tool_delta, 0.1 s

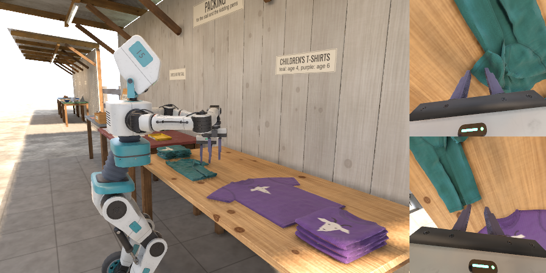R 55 389 1515, 1 100 0, 100 -1 -4, 40. L 4 479 1768, -4 100 -1, -100 -4 -5, 42. Base. Camera 506, 0 18 98, 100 0 0

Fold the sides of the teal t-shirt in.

R500500500 L500496508 B500500500
